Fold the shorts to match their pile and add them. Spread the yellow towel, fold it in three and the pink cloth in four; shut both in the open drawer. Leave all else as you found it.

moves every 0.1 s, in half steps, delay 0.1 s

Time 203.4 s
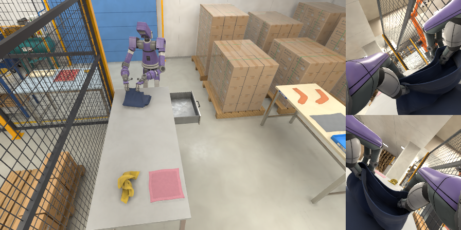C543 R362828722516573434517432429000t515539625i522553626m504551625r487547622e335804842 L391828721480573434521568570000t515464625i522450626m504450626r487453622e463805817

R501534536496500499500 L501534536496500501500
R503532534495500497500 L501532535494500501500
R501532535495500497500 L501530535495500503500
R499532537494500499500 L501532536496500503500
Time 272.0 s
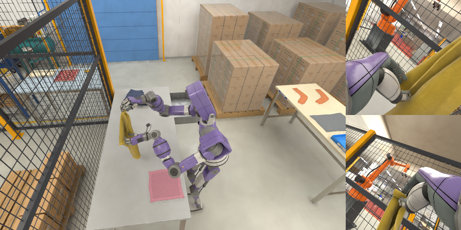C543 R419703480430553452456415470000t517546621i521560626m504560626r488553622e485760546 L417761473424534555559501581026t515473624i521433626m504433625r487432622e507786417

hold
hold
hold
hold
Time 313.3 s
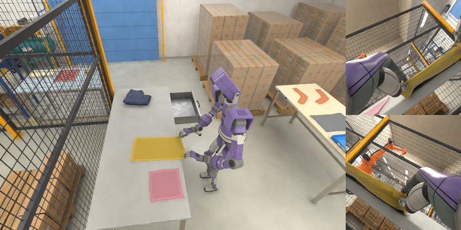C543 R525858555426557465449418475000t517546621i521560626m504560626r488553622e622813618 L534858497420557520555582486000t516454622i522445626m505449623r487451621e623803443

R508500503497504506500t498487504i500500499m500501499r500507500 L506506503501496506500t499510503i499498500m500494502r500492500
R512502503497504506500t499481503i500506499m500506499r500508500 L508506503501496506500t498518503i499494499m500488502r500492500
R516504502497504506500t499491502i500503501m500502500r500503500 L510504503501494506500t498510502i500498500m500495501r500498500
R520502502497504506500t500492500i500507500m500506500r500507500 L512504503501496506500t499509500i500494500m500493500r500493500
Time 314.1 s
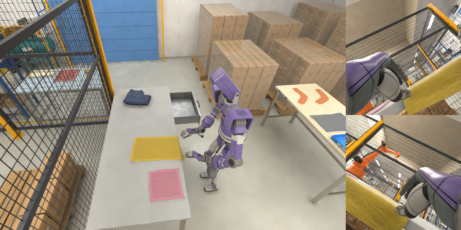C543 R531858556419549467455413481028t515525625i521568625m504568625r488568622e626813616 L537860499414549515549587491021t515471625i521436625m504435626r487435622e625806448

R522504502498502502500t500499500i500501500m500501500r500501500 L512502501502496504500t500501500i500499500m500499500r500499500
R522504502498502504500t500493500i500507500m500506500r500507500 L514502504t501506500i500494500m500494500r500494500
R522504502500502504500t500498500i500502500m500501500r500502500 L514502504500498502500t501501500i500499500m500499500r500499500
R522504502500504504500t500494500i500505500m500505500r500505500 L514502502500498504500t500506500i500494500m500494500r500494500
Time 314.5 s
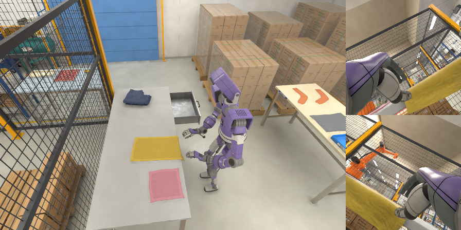C543 R536859557418547468456412483037t515521625i521573625m504573625r488573622e629813615 L540860499413547514547588492030t515475625i521431625m504431626r487430622e627807449

R522504502t500498500i500501500m500501500r500501500 L512502501502496504500t500501500i500499500m500499500r500499500
R522504502500502502500t500495500i500504500m500505500r500504500 L512502503t500507500i500494500m500494500r500494500
R522504504500502504500t501499500i500502500m500502500r500502500 L512500503500498502500t500501500i500499500m500499500r500499500
R522504502498504504500t501496500i500504500m500504500r500504500 L514500504500498504500t500506500i500494500m500494500r500494500
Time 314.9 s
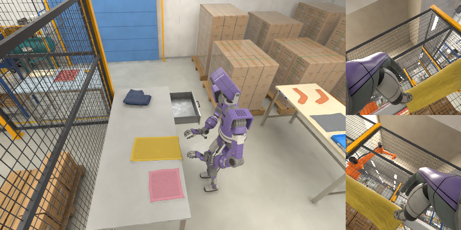C543 R541860557416545470458411484045t514516625i521577625m504577625r488578622e632813615 L543861499412545512545589494039t515480625i521426625m504426626r487426622e628808451

R522504502t500498500i500502500m500502500r500502500 L514502502502496504500t500501500i500499500m500499500r500499500
R522504502500502502500t500497500i500503500m500503500r500503500 L514502502t500506500i500494500m500494500r500494500
R520504502500502502500 L512502503500498502500
R512502501
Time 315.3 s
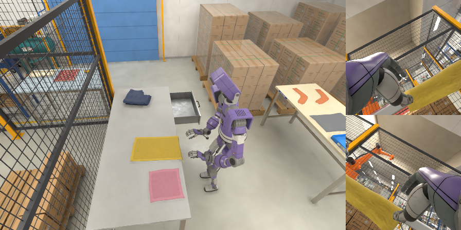C543 R545861558414543471459410486052t515513625i521580625m504581625r488581622e634812614 L546861500411543511543590495047t515484625i521422626m504422626r487421622e630809452

L502500500
hold
hold
R500500500
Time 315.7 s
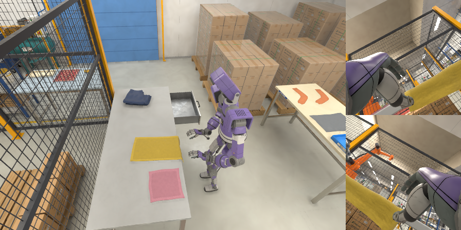C543 R547861558414543472460410486054t515512625i521582625m504582625r488582622e635812614 L547861500410543510542590495054t515488625i521418625m504418626r487418622e630809453

hold
hold
hold
hold
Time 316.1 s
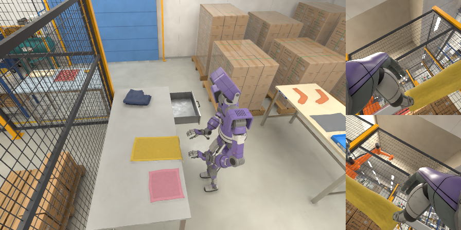C543 R547861558414543472460410486054t515512625i521582625m504582625r488582622e635812614 L547861500410543510543590495054t515488625i521418625m504418626r487418622e630809453

hold
hold
hold
R504512500e505506492 L504512500e494508499
R508532501500500498500e512518485 L508532501500500498500e492522499
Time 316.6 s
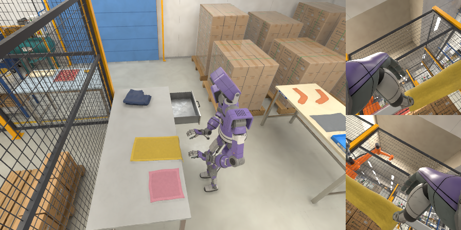C543 R547861558414543472460410486054t515512625i521582625m504582625r488582622e635812614 L547861500410543510543590495054t515488625i521418625m504418626r487418622e630809452

R510548499500500496500e512532481 L508548501500500496500e492538497
R504550500e506540481 L504550500e490544497
R498548500e502542480 L498550500e486548498
R494542499e502542484 L496542500e488546497
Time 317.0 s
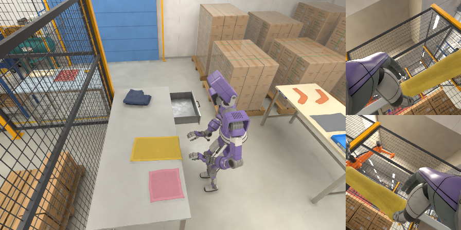C543 R549871558415545472458411486054t515512625i521582625m504582625r488582622e637818610 L549871500411545510545589495054t515488625i521418625m504418626r487418622e628816452

R494534499500500502500e504540486 L494532499500500502500e491542493
R492524499500500504500e507538489 L492524499500500504500e493538489
R492510499500500504500e511528491 L490510499e496530485
R494498499 L494500499500500502500e497512490
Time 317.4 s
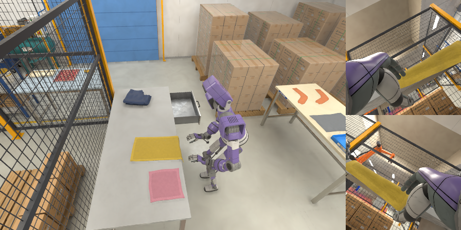C543 R548879558414543472459410486054t515512625i521582625m504582625r488582622e638827607 L548879500411543510543590495054t515488625i521418625m504418626r487418622e626825451

hold
hold
hold
Li500501500m500501500r500501500
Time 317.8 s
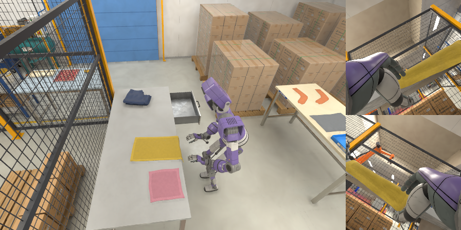C543 R547878558414542472460409487054t515512625i521582625m504582625r488582622e639828606 L547878500410543510542590495054t515488625i521418625m504418626r487418622e626827450

R500502500500500502500t500498500i500501500m500501500r500501500 L502498500500500502500t500501500i500499500m500499500r500499500
R498502498498500504500t500497500i500502500m500502500r500502500 L500496500502500504500t500502500i500498500r500498500
R496502496497500506500t500496500i500504500m500504500r500504500 L500496502501500506500t500503500m500497500r500497500
R494500495497498508500t500498500i500502500m500502500r500502500 L500494502501502508500i500498500
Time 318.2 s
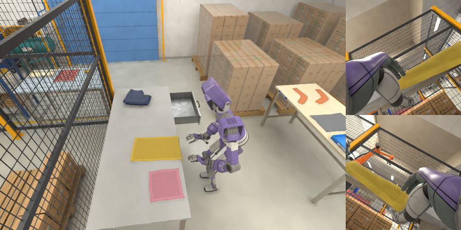C543 R547878558413540471462408488058t515510625i521583625m504583625r488584622e639829606 L547878500409541510540591496057t515489625i521417625m504417626r487417622e626827450

R492500495497498510500t500495500i500506500m500506500r500506500 L498492502501502510500t500503500i500497500m500497500r500497500
R491500495497498512500t500497500i500503500m500503500r500503500 L496490504503502512500
R491502493495496511500t500492500i500507500m500507500r500507500 L496490504503502512500t500504500i500496500m500496500r500496500
R487502492495496511500t500497500i500502500m500502500r500502500 L494490501501504512500
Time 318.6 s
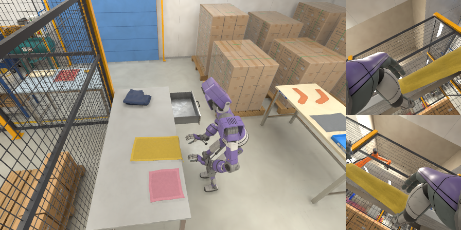C543 R545878557411533469469406489067t515506625i521588625m504588625r488589622e635831604 L546875501406533512533594496063t515492625i521414626m504414626r487413622e624828451

R483500492497498512500t500493500i500507500m500507500r500507500 L492490501501504512500t500504500i500496500m500496500r500496500
R481500492497498512500t500497500i500504500m500504500r500504500 L490490503503502512500t500503500i500497500
R475500493497498510500t500492500i500508500m500508500r500508499 L486492502503502510500t500504500i500496500m500496500r500497500
R471498493497498508500t500496500i500503500m500503500r500503499 L482492500501502508500r500497500
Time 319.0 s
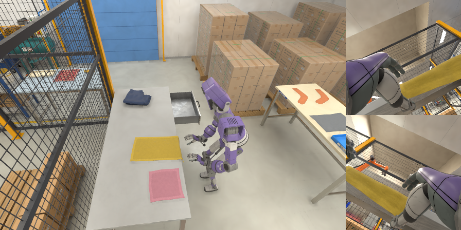C543 R541878555409523466478403492081t515499625i521595626m504595625r487595622e628834602 L544873501404524514524597497071t515496625i521410626m504410626r487409622e622829453

R468498494t500494499i500506500m500506500r500506500 L480494498
R466498494 L480496498500500502500
R466500496500500500500t500496500m500504500r500504500 L476498497
R466498496t500497500i500501500m500503500r500502500 L474500497t500501500i500499500
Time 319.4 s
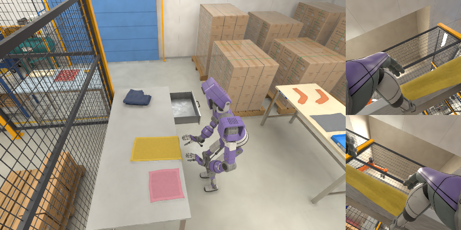C543 R534877554408521465481402493094t515492624i522602625m504601626r487602622e622836600 L540871501403521515520598497076t515498625i521408626m504408626r487407622e619830454

R466498496r500502500 L474500497
R466500496t500499500i500502500r500502500 L472500497
R466500496 L472500497
R468498496t500499500m501501500r500501500 L474500497
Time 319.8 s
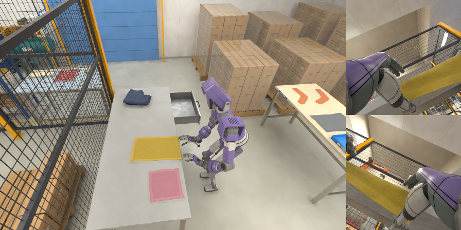C543 R526877553408520465481402493096t515490624i522603625m503604626r487605622e616837598 L533871500403521515520598497077t515499625i521407626m504408626r487407622e616830455

R466498496 L472498497
R468500496t500499500i499501500m500502500 L472500497m500499500
R466498496m500501500 L470500497
R468496496t500502501i500498501m500498500r500498500 L472498497t500499500i500502500m500502500r501502500
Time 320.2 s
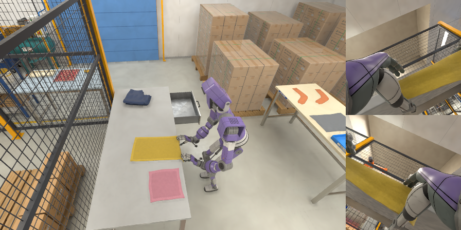C543 R519876552408521465481402493096t515489623i521605624m504605626r487605622e611838597 L527871500403521515521598497078t515499625i521407626m504407626r487407622e612831455

R476488497i500497501 L480492498t500498500i500501500m500501499
R484482500t500503501r500498500 L486486498t501489501i500506501m500503500r500505500
R496476502t500506500i500496500m500496499r500495500 L494480497t500498500i500504500m500504500r500503500
R504478502m500496500 L502480500t500498499m500505500r500504500
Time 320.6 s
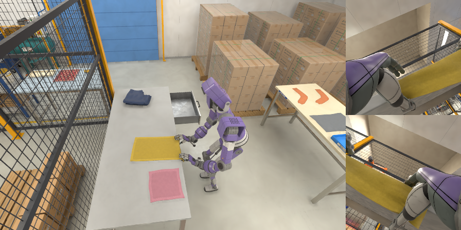C543 R514873552409521465481402493096t515492624i521602625m504603626r487603622e608838596 L523869499403521515521598497069t515494625i521411626m504409625r488410622e610830455

R508482501t500504500i500496500m500495500r500495500 L506484501i500501499m500505500r500504500
R506486501t500503500i500495500m500495500r500495500 L504490500t500498500i500503500
Rt500513501i500493501m500496500r500494500 L502494500t500496500i500502500r500505500
Rt500502500i500499500m500498500r500499500 Lt501487500i500507500m500504499r500505500
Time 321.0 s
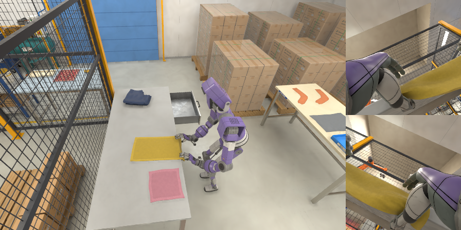C543 R515870552409521465481402492082t515498624i521595626m504596625r487596622e612838599 L524866499403521515521598497064t515493624i521414626m504415625r488415622e611829452

Rt500507500i500497500m500497500r500496500 Lt500499500i500501500m500501500r500501500
Rt500495499i500501499m500499500r500501500 Lt500501500r500498500
hold
Ri500502500 Lt500502500m500499500
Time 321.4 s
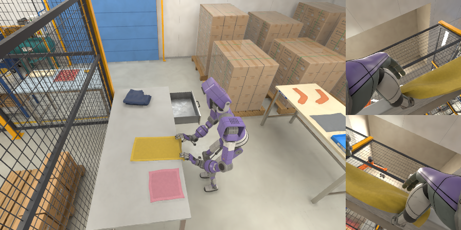C543 R515870552409521465481402493075t515503624i521593625m504594625r487594622e612838599 L524866499403521515521598497059t515490625i521416626m504416625r488416622e611829452

hold
hold
R504502500i500499500m500499500r500499500 L502502500t500499500m500501500r500502500
R506504501t500503500i500498500m500497500r500497500 L502504500t500498500i500502500m500502500r500501500
R510506501t500505501i500499500m500499500r500494500 L504506500t500495500r500505500
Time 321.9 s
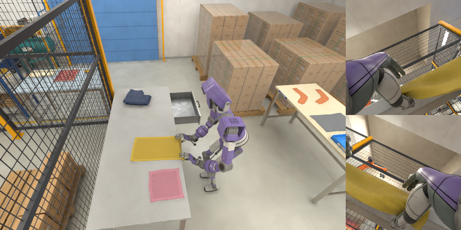C543 R516870552408521465481402493079t515500624i521594626m504594625r487595622e612838599 L524866499403521515521598497060t515490625i521416626m504416625r488416622e611829452

R512506501t501512501i500495501m500497500 L506506499t500499500m500502500r500502500
R516506502t500504500i500496500m500496500 L508508499t500496500i500502500r500505500
R518506502t500503500m500495500r500496500 L508508501t500489498i500507499m500504499r500504500
R520504502i500498499m500495500r500496500 L508504501t500500499i500501500m500501500r500501500
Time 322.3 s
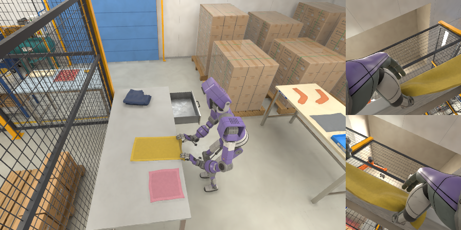C543 R519871552409521465481402493066t515508625i521589626m504589625r487589622e614837599 L526867499403521515521598497053t515487625i521418626m504418625r488421622e612829453

R520502502t500503500i500497500m500495500r500495500 L510502501t500492499i500505499m500504499r500504500
R518498502i500495500m500495500r500496500 L510500501t500503501i500501500m500502500r500500499
R520496502t500503500i500495500m500495500r500495500 L510500501t500497500i500503500m500501500r500504500
R520496502t500503500i500496500m500496500 L510498501t501490499i500506500m500503500r500503500
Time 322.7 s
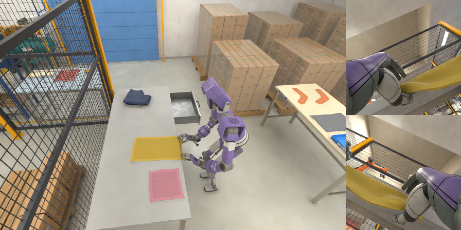C543 R523871553408521465481402493059t515510625i521585625m504583625r487583622e617837600 L528868499403521515521598497044t515482624i521423625m504422625r488423621e613829453

R518494504t500504500i500495500m500495500r500495500 L512496501t500499500i500502500m500504500r500501500
R518494504i500495500 L510496501t500496500i500502500m500502500r500503500
R518492502t500504500i500495500m500495500r500496500 L508496501t499504501m500501501r499500500
R516488502t500504500i500495500r500497500 L508494501t499500500r500503500
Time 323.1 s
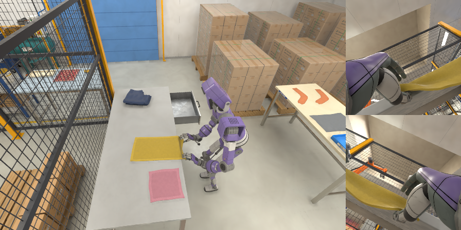C543 R527870553409521465481402493050t515514625i521579625m504578625r488578622e621836601 L530867500403521515521598497037t515477624i521426625m504425625r488427622e614829452

R514486502t500504500i500495500m500497500r500497500 L508492499t500495500i500503500m500502500r500504500
R512488501t500504500 L504492500t500499500i500500501m500501499r500501500
R510488501t500507499i500496499m500497499r500494500 L502492500t500502500i500501500m500502499r500498500
R506490501t500501500i500499500m500499500r500499500 L502494500m500502500
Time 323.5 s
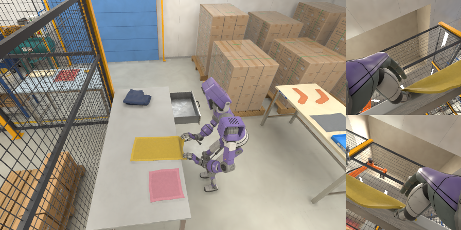C543 R530867554409521465481402492041t515518625i521574625m504574625r488575622e625835603 L531865500403521515521598497034t515475624i521427626m504426625r487429622e615828451

R504494500t500504499i500497500m500499500r500496500 L502496500
R502496500t500499500i500501500r500502500 Li500499500
Ri500501500 Li500499500
hold
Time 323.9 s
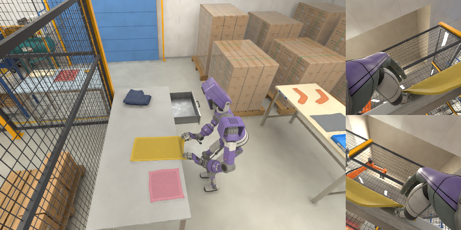C543 R531866554409521465481402493036t515521624i521572625m504573625r488572622e626834603 L532865500403521515521598497036t515479624i521428625m504428625r487427622e616828450

hold
Lt500496500i500504500m500505500r500505500
R502500500498498500500r500498500 Lt500493500i500507500
Rt500504500i500498500m500499500r500494500 L500500498500500502500m500505500r500505500
R502498500500500500500t500502500m500498500r500498500 Lt500495500i500504500m500505500r500505500
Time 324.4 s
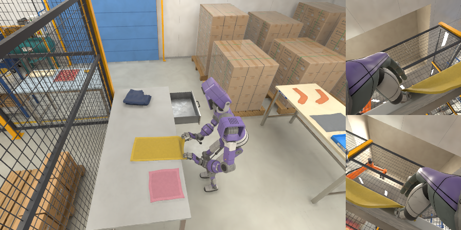C543 R531866554409521464481402493037t515520624i521573625m504573625r488573622e626834604 L532865500403521515520598497027t515474624i521432625m504432625r487431622e616828450

Rt500505500i500497500r500496500 L500500500i500504500m500505500r500505500
R502500502t501513497i500493498m500496499r500497500 Lt500497500i500504500m500505500r500505500
Rt500502500i500497500m500497500r500499500 Lt500497500i500504500m500505500r500505500
Rt500507499i500496500m500497500r500497500 Lt500497500i500504500m500504500r500505500
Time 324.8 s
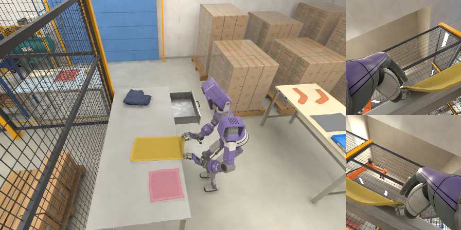C543 R531866554409521465481402493024t516530623i521567624m504570625r488568622e627834604 L532865500403520515520598497018t515470624i521437625m504438625r487437622e616828450

Rt499496502i500502501m500500501r500498500 Lt500497500i500504500m500504500r500505500
R502500500t500498500i500501500r500496500 L500502500t500496500i500504500
Rt500507498i500495499m500497499r500496500 Lt500496500i500503500
Rt500500501i500499500m499498500r500501500 Lt499500500i500501500r500502500
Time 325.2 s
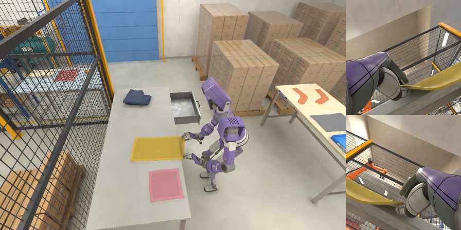C543 R532866554409521465481402493025t515528624i521568625m505569625r488565622e627834604 L532865500403520515520598497009t515466624i521442625m504442625r487442622e616828450

Rt500503500i500499500m500499500r500499500 Lt501491497i500505498m500504499r500506500
Rt501511497i500495499m500496499r500499500 Lt502482493i499510496m500506497
Rt500501500i500497500m500496500 Lt503476490i499513495m500508497
Rt500502500i500499500m500499500r500498500 Lt503477489i499514494m500507497
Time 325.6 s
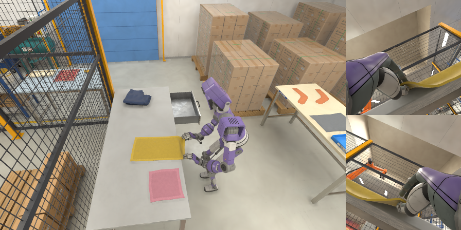C543 R532866554409521465481402493012t516537622i521563624m504565624r488563622e627834604 L532865500403520515520598497001t515461623i521445624m504445624r487448622e616828450

R502498500t499493502i500502501m500500501r500500499 Lt503477489
Rt500501500i500499500m500499500r500497500 Lt503478490r500501500
Rt501509497i500495499m500496499r500497500 Lt503480491i499513495
Rt500501500i500497500m500496500r500498500 Lt503478490i499515494m501508497r500501500
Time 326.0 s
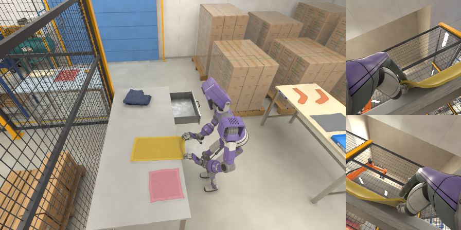C543 R532866554409521465481402493014t515534624i521562625m504563625r488561622e627834604 L532865500403520515520598497000t515459622i521445624m504446625r487449622e616828450

Rt499497501i500500501m500499500r500499500 Lt504475488i498516493m501508496r500501500
Rt500502500i500499500m500499500r500498500 Lt504474488i498517493m501509496
Rt500498501i500500501m500499500r500500501 Lr500501500
Rt500504499i500497499r500497500
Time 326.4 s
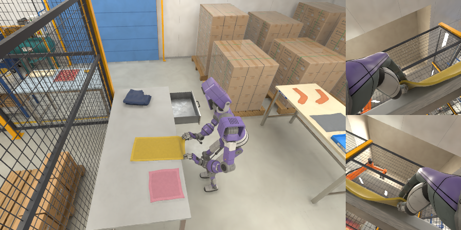C543 R532866554409521465481402493008t515537623i521560625m504561625r488559622e627834604 L532865500403520515520598497000t515458622i523446625m504445625r487450622e616828450

Rt501511496i500492498m500496499r500496500 Lt505475488m500511495r500502500
Rt500501501i500497500m500497500r500498499
R502500500t499499502i500498501m500496501r500494500 L498502500
Rt499494502i500503501m500497501 Lt505475487
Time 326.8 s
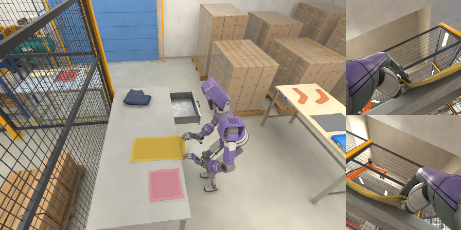C543 R532866554409521465481402493003t515539623i521557625m504557625r488556621e627834604 L532865500403520515520598497000t514457622i526449624m504445625r487451622e616828450

Ri500503500m500496500r500495500
Rt500496500m500495500r500494500
Rm500495500
Rm500495500
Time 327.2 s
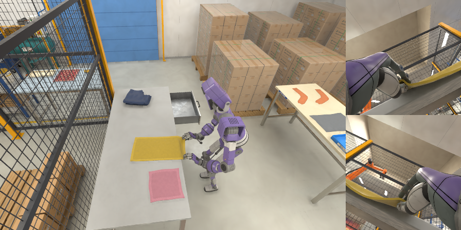C543 R532866554409521465481402493007t515534625i521560625m504552626r487549622e627834604 L531865500403520515520598497000t514457622i526449624m503445625r487452622e615828451

Rt500504499i500498499m500499499r500502499
Rt502516495i500492497m500497498
Rt503527489i499486495m500494496
Rt504530486i499484494m501492495
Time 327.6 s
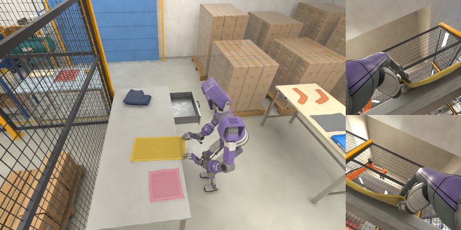C543 R532866554409521465481402493000t515539623i521556624m504550625r487549621e627834604 L531865500403520515520598497000t514457622i526449624m503445625r487452622e615828451

Ri499486494
Ri499485494
Rm500491495r500499500
hold
Rt504527486m500490495
Rt504528486i500484493
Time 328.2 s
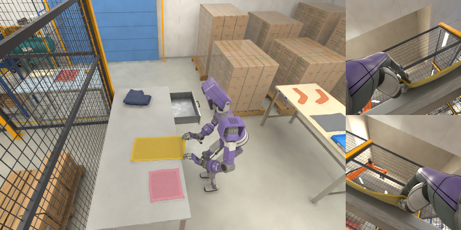C543 R532866554409521465481402493000t515541623i520556624m505550625r487549621e627834604 L531865500403520515520598497000t514457622i526449624m503445625r487452622e615828451

hold
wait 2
R500496500500500496500 L500494500500500496500
R500490500503500494500 L498490500499500492500
R498482502505500491500 L496484500497500490500
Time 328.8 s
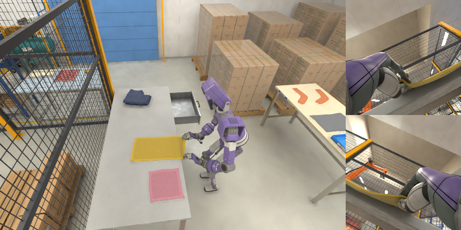C543 R532865554409522465479403493000t516541623i521556624m505550625r487549621e628833604 L531864500404522515522598497000t514457622i526449624m503445625r487452622e616828450

R494476501506500487500 L496478500498500486500
R492472499506500485500 L494474499498500484500
R492470499508500483500 L492470499498502482500
R490470501508500481500 L490470499498502480500
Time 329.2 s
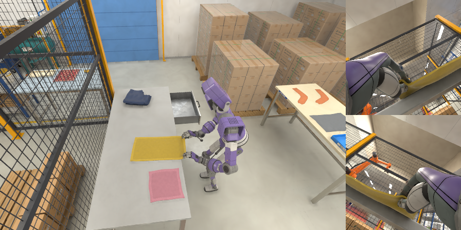C543 R531860554412533466469406488000t516541623i521556624m505550625r487549621e633831607 L530860499407533515532594495000t514457622i526449624m503445625r487452622e618824444

R488470501508500481500 L490472501496500479500
R488472499508500481500 L488474501496500479500
R488474499506500481500 L486474500496500479500
R486478498506500481500 L486476498496500479500
